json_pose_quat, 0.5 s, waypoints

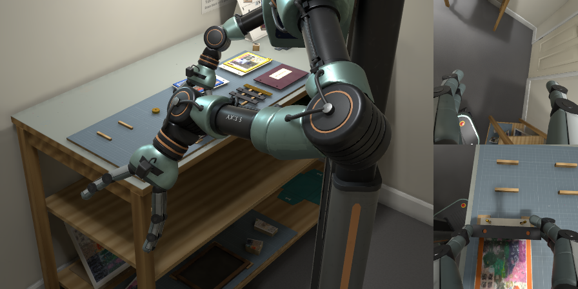R 310 -348 72, 35 42 -84, 82 -57 6, 97, tips 0 -61 146, 12 45 147, -12 62 146. L 379 409 282, 55 31 -77, 80 -44 40, 126, tips 0 75 145, 12 -74 147, -12 -74 147. Base. Camera 186 1311 1008, 2 -85 -53, -100 -3 1
{"right": {"position": [0.310, -0.348, 0.072], "rotation": [0.108, -0.845, -0.453, -0.263], "gripper": 0.097, "thumb": [0.000, -0.061, 0.146], "index": [0.012, 0.045, 0.147], "middle": [-0.012, 0.062, 0.146]}, "left": {"position": [0.379, 0.409, 0.282], "rotation": [0.029, 0.780, 0.528, 0.336], "gripper": 0.126, "thumb": [0.000, 0.075, 0.145], "index": [0.012, -0.074, 0.147], "middle": [-0.012, -0.074, 0.147]}, "base": [0.000, 0.000, 0.000]}

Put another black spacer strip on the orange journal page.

{"right": {"position": [0.319, -0.336, 0.070], "rotation": [0.113, -0.846, -0.452, -0.261], "gripper": 0.082, "thumb": [0.000, -0.051, 0.148], "middle": [-0.012, 0.045, 0.147]}, "left": {"position": [0.379, 0.409, 0.283]}, "base": [0.000, 0.001, 0.001]}
